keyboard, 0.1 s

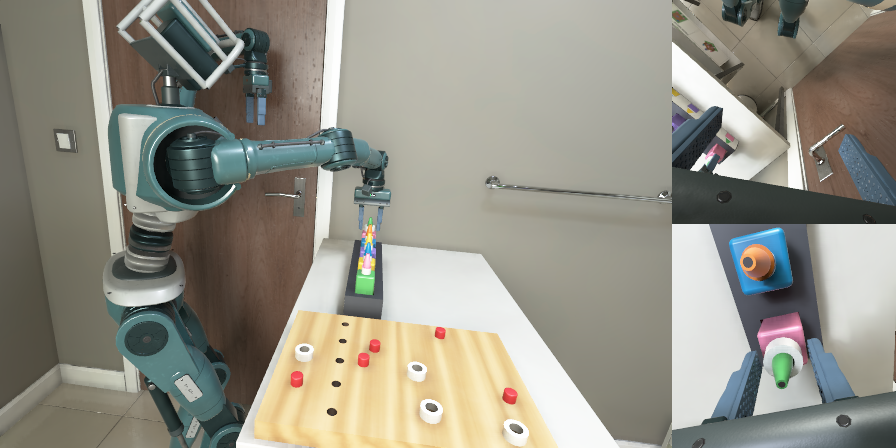R 132 353 1147, 1 100 0, -100 1 9, 44. L -233 51 1145, 0 100 0, -45 0 89, 110. Base. Camera 479, 2 29 96, 100 -7 0

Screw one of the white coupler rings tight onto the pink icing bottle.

R> q6
